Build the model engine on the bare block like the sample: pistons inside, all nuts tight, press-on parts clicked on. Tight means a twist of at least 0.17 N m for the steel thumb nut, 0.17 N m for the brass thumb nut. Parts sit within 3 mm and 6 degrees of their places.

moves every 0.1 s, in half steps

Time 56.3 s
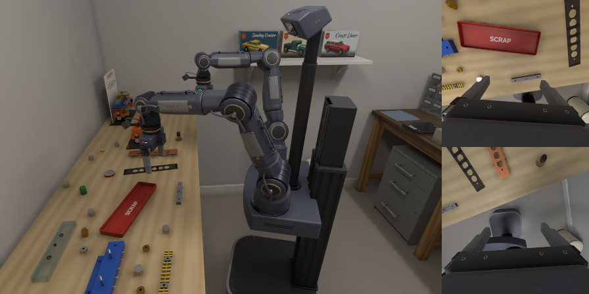C528 R479615561500600500518500598110e556558579 L440632463500600500518500598110e513563436

R502498500 L502498500
R502494499 L502494500
R502484499e498486500 L502486499e498486500
R502472499e500470500 L502472499e498470500
R502458500e500458500 L502458499e500458500
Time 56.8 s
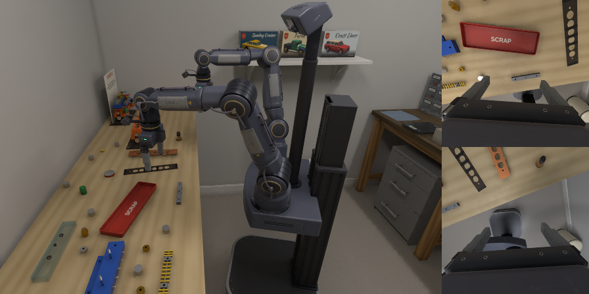C528 R479611561500600500518500598110e556555579 L440627463500600500518500598110e513560436

R502448500e498456500 L502448500e500456502
R502444500e498456500 L502444500e500456502
R502450499e498456500 L502448500e500456500
R502458499e498458500 L502456500e498458500
R502458500e498458500 L502458500e498458500
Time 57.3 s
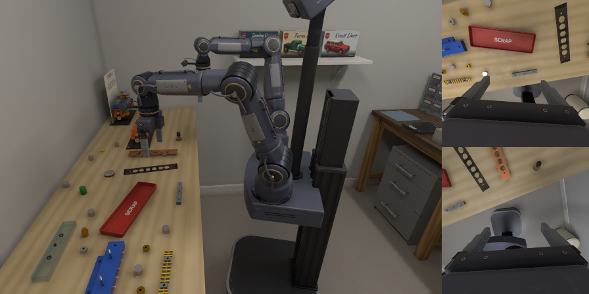C528 R479599561500600500518500598110e556544579 L440616463500600500518500598110e513548436

R502454500e498456500 L502454499e498458501
R502456500e500458500 L502456499e500458502
R502458500e500458500 L502458500e498458501
R502458500e500458500 L502458500e498458500
R502458499e498458500 L502456500e498458500
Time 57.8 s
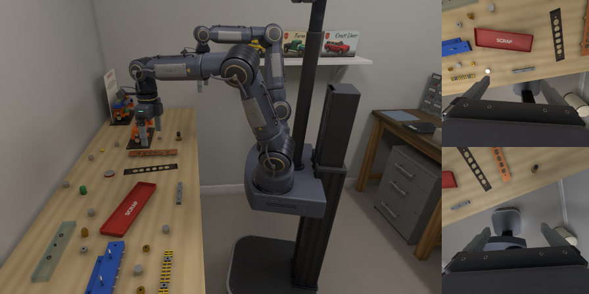C528 R479587561500600500518500598110e556532579 L440603463500600500518500598110e513537436

R502458499e498458500 L502458499e498458500
R502464500e500458502 L502464499e498458501
R502476500e500464502 L502476500e498466501
hold
hold
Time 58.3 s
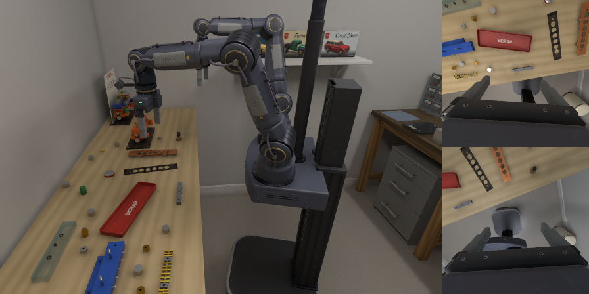C528 R479581561500600500518500598110e556523579 L440597463500600500518500598110e513528436

L502498499
hold
hold
hold
B500499504
B499498510
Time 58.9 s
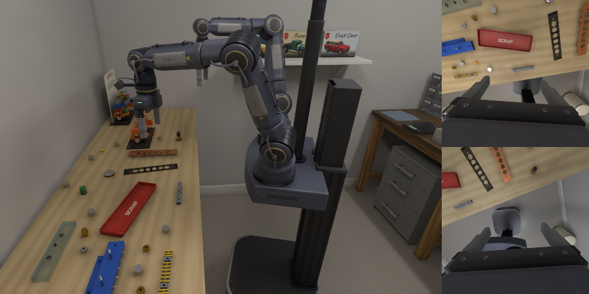C528 R479581561500600500517500599110e555524579 L440597462500600500517500599110e513528436

B499496518
B499494524
B498493530
B498492536
B498491543
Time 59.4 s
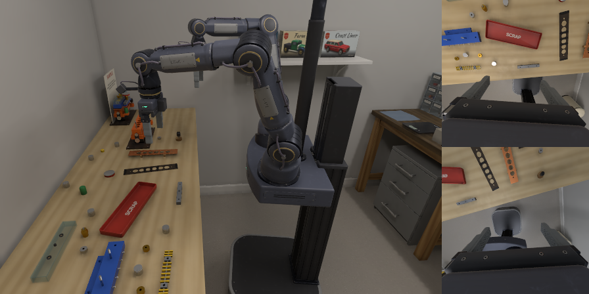C528 R474581554500600500507500600110e549524580 L446597452500600500506500600110e521528434

B498489549
R502498500 B497487554
B497486559
B497485564
B497485568
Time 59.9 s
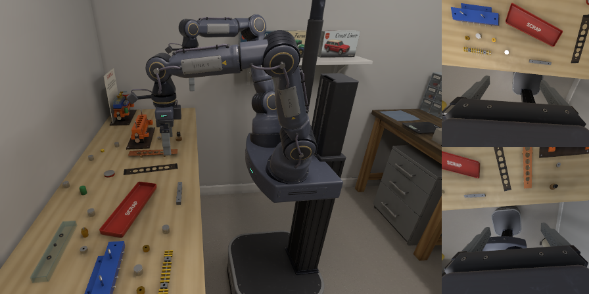C528 R467581539500600500485500599110e536524580 L462597433500600500485500599110e537528431

B496484573
B496483576
B496482579
B497481581
B497480584
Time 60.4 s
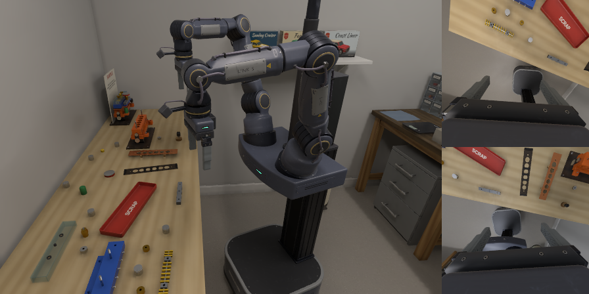C528 R464581516500600500458500591110e518524576 L488597414500600500458500591110e561528433

B496480587
B496481585
B496480588
B497480587
B496479589
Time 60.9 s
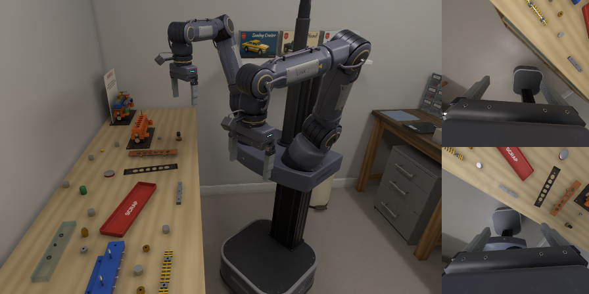C528 R467581492500600500431500573110e500524565 L522597402500600500431500573110e585528443

B496480588
B496480587
B497481584
B496481582
B496482579
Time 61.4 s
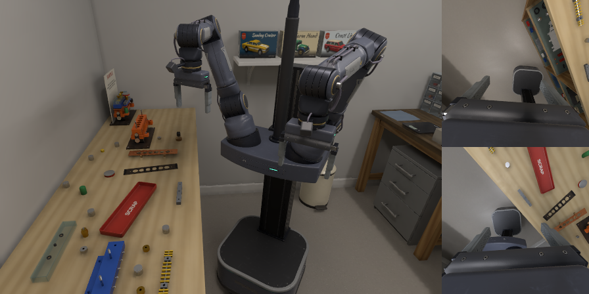C528 R477581470500600500412500548110e486524549 L558597401500600500412500548110e605528460

B497483574
B497484570
B497485565
B497486562
B497487557
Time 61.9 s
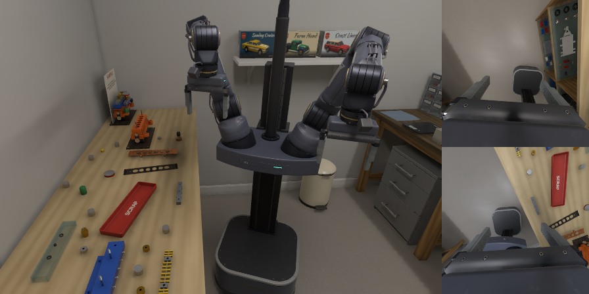C528 R490581455500600500403500525110e479524534 L585597408500600500403500525110e617528478

B497488551
B498489546
B498491541
B498493535
B498494527
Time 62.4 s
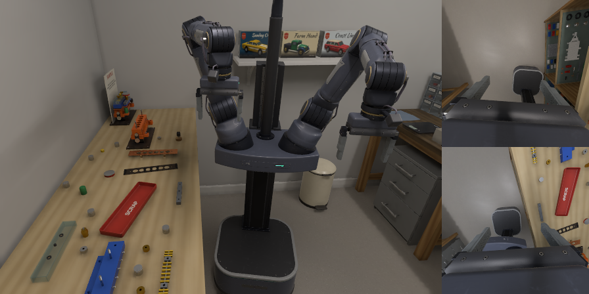C528 R500581448500600500401500510110e477524524 L600597416500600500401500510110e622528490

B499495521
B499496515
B500498508
hold
hold
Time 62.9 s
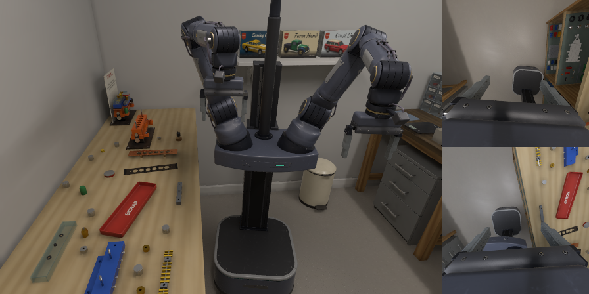C528 R502581446500600500400500507110e476524521 L604597418500600500400500507110e623528494

hold
hold
R486516488498502500460
R469534474498504501460
R455554458496508501460
R445566447494510500500
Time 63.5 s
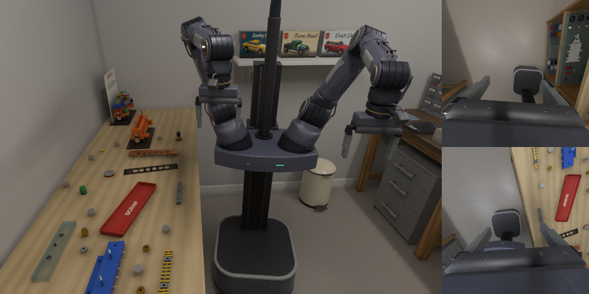C528 R497587441500600499400500510099e476524518 L604597418500600500400500507110e623528494

R438572441493510502460
R440572444493510502460
R440572444493510502468
R440570444493510502500
R440570442493510502500
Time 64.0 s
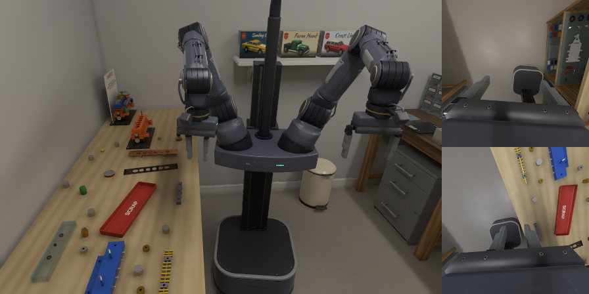C528 R481606426498600494402499519038e475528505 L604597418500600500400500507110e623528494

R438572441494510500500
R438572441494510500500
R440570444493510502500
R442570442493510502500
R442570442493510502500
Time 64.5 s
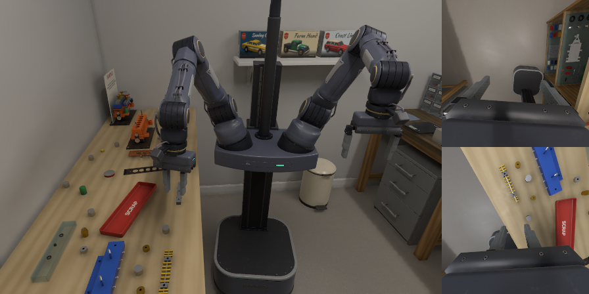C528 R465626409496599489404499528038e472538489 L604597418500600500400500507110e623528494

R440570442493510502500
R440570444491508502500
R440572442491508502500
R442570442493510502500
R442570442493510502500
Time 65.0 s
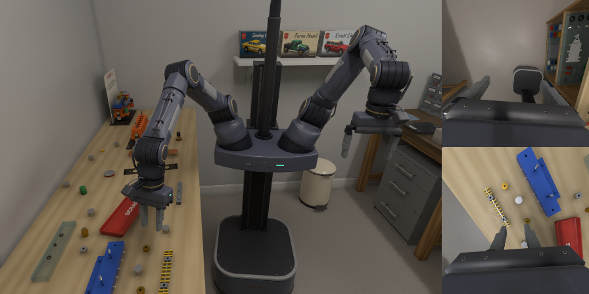C528 R449645394493599484407499536038e467555474 L604597418500600500400500507110e623528494

R444566445494510500500
R453552455494508500500
R468536469496506501500
R485518484
hold
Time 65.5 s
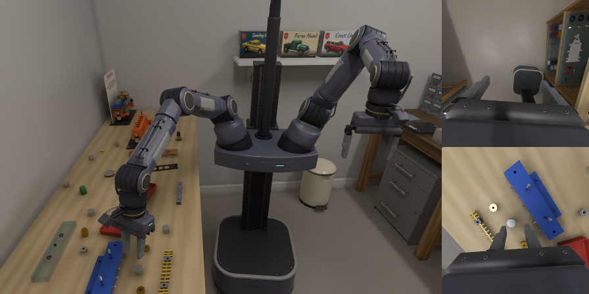C528 R439658383492598482409500542038e464572465 L604597418500600500400500507110e623528494

hold
hold
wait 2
R501496502
hold
hold
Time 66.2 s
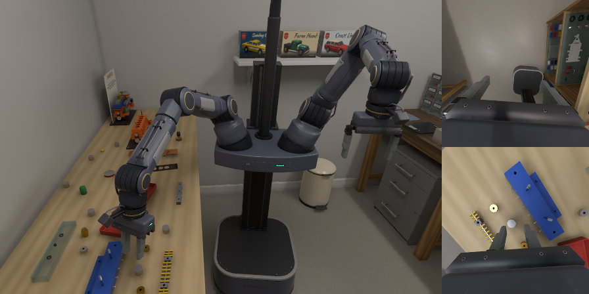C528 R439658383491598481409500542038e464572465 L604597418500600500400500507110e623528494

hold
R507516498
R510534492
R511544490
R508542494
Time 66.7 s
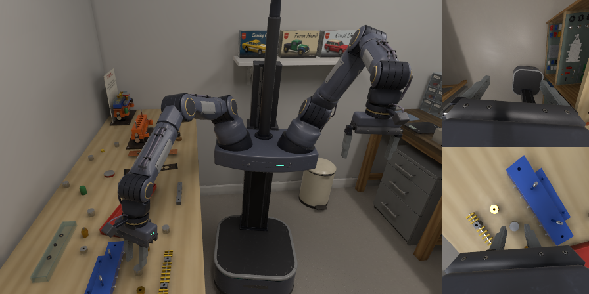C528 R440665381492598482409500542038e465576463 L604597418500600500400500507110e623528494

R505540497
R502534500
R500516502
R501504502
hold
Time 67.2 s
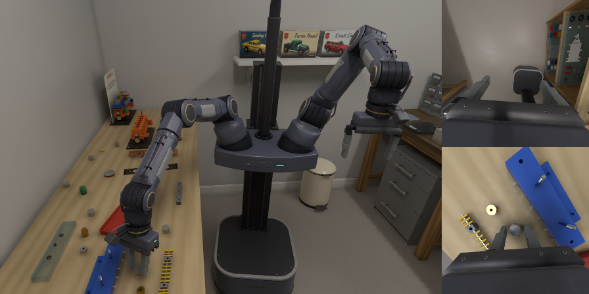C528 R441671381491598481409500542038e465581461 L604597418500600500400500507110e623528494

R501498502498500501492
hold
R501498502500500500500
hold
R501498502500500500492
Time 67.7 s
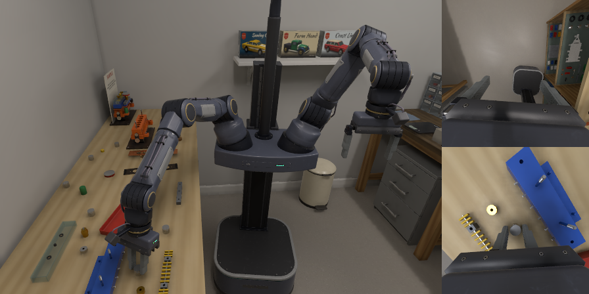C528 R441671381491598481409500542030e465580461 L604597418500600500400500507110e623528494

hold
R501498502500500500492
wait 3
R500498502500500500492
R499496504
R496482517500504500500
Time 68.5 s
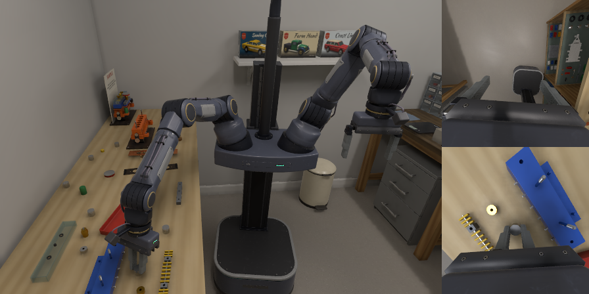C528 R441671381491598481409500542022e465580461 L604597418500600500400500507110e623528494

R493468537500510500500
R483464568500518500500
R476472595500524500500
R471476610500528500500
R473478609500526500500
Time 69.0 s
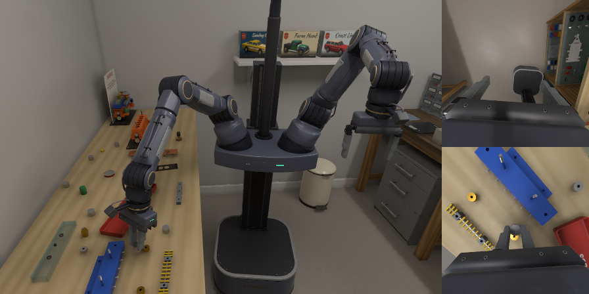C528 R436664399488598482417500556022e463562471 L604597418500600500400500507110e623528494

R472478611502528500500
R472478611502528499500
R473478607500528498500
R473478609500528500500
R473478609502528500500
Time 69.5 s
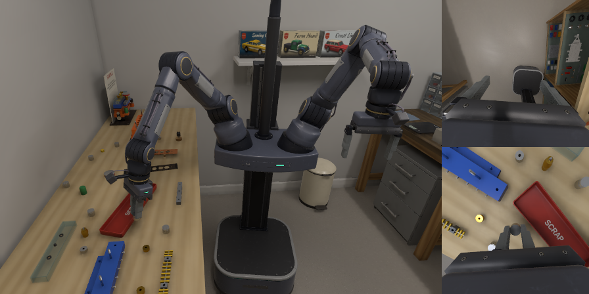C528 R428658427484598486434501575022e462546486 L604597418500600500400500507110e623528494

R473478609502528500500
R473478609500528500500
R473478607500528500500
R473478609500528500500e497470561
R473480609502528500500
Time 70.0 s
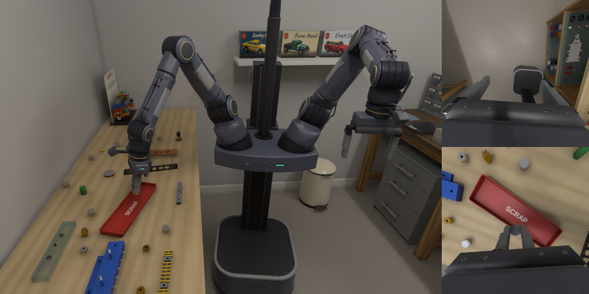C528 R421653456481598490456500590022e462536502 L604597418500600500400500507110e623528494

R473480609502526500500
R475478609500526500500
R475478609500528500500
R473478609500528500500
R473478609502528500500
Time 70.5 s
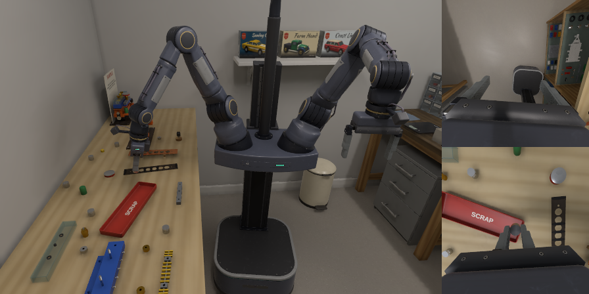C528 R413648484479598495479500598022e464529518 L604597418500600500400500507110e623528494

R473480607502528500500
R473480609500528500500
R475480607500528500500
R474478611500528500500
R473478607500528500500
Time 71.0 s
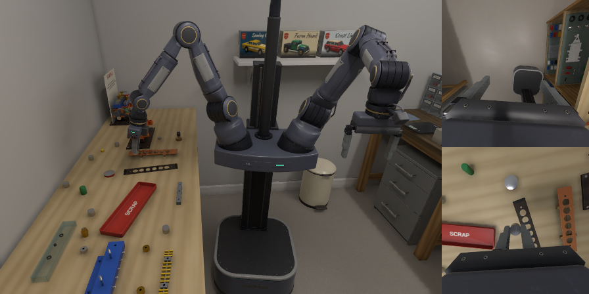C528 R406642512479598501505500600022e467526529 L604597418500600500400500507110e623528494

R472478611500528500500
R472478611502528500500
R475478609502528500500
R475480609500528500500
R475480609500528500500
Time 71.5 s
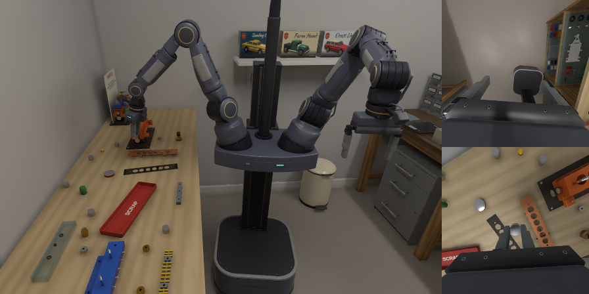C528 R399637540480598506530500595022e467526532 L604597418500600500400500507110e623528494

R473478609500528500500
R475478609500528500500
R475480609500528500500
R475482609502528500500
R475484609502528500500
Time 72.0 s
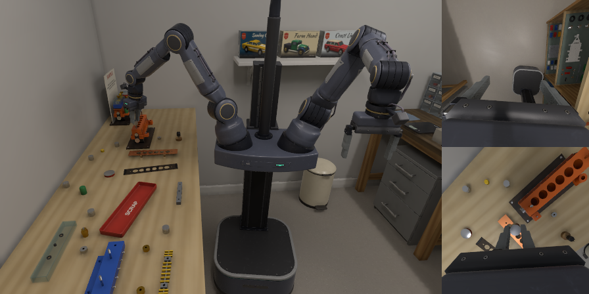C528 R391632568482598511553500585022e458531530 L604597418500600500400500507110e623528494

R474492611500528500500
R476502603500526500500
R481510584500520500500
R487510561501514502500
R496506532501508502500
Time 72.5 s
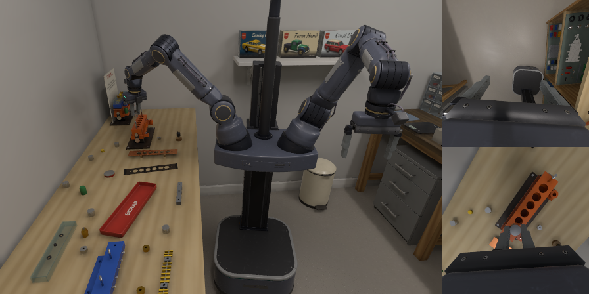C528 R385633592485598514569500572022e444542533 L603597418500600500400500507110e623528494

hold
hold
R502498500
R502502500
R505518503
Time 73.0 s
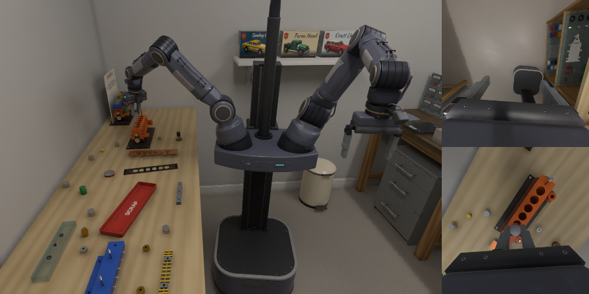C528 R385633593485598515570500571022e443542533 L604597418500600500400500507110e623528494

R507534504
R507544504
R504544501
R504536501
R501524502
